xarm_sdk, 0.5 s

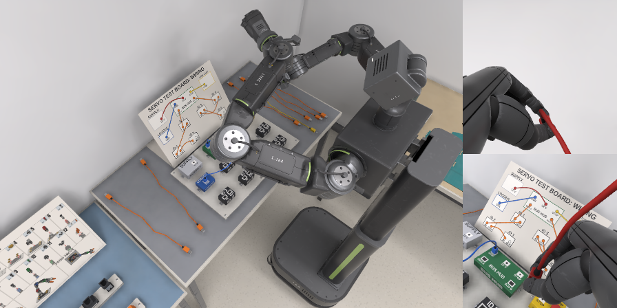R 507 -13 1077, -3 35 -93, 96 26 7, 2, tips 13 27 104, 14 47 106, 5 38 53, -8 36 47, -18 35 43. L 553 -4 1422, 75 -42 -52, -57 0 -82, 2, tips 13 -28 104, 14 -48 105, 5 -38 53, -9 -36 47, -18 -35 43. Base. Camera -21 725 2067, 37 -40 -84, -75 -66 -2
right.set_servo_cartesian([507.0, -13.5, 1076.9, 175.9, -20.4, 106.4])
right.set_gripper_position(25)
right.move_thumb(13.2, 27.5, 104.2)
right.move_index(13.8, 47.3, 105.7)
right.move_middle(5.4, 37.7, 53.1)
right.move_ring(-8.3, 36.5, 47.3)
right.move_little(-18.4, 35.2, 42.9)
left.set_servo_cartesian([553.1, -3.7, 1422.1, -122.2, -14.0, -110.7])
left.set_gripper_position(22)
left.move_thumb(13.3, -28.1, 104.2)
left.move_index(13.6, -47.8, 105.5)
left.move_middle(5.3, -37.8, 53.2)
left.move_ring(-8.6, -36.0, 47.1)
left.move_little(-18.3, -34.9, 42.6)
base.move(0.0, 0.0, 0.0)

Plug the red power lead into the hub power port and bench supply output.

right.set_servo_cartesian([506.5, -13.0, 1062.6, 175.5, -19.8, 106.5])
right.set_gripper_position(0)
right.move_thumb(15.8, 46.2, 97.0)
right.move_index(17.0, 28.0, 97.2)
right.move_middle(5.4, 37.7, 53.0)
right.move_ring(-8.4, 36.7, 47.1)
right.move_little(-18.2, 35.3, 43.0)
left.set_servo_cartesian([553.1, -3.9, 1421.8, -122.3, -14.0, -110.7])
left.set_gripper_position(0)
left.move_thumb(16.4, -48.2, 96.1)
left.move_index(17.4, -29.3, 97.3)
left.move_middle(5.3, -37.8, 53.1)
left.move_ring(-8.9, -35.4, 47.0)
left.move_little(-18.0, -34.9, 42.5)
base.move(0.0, -0.2, 0.0)
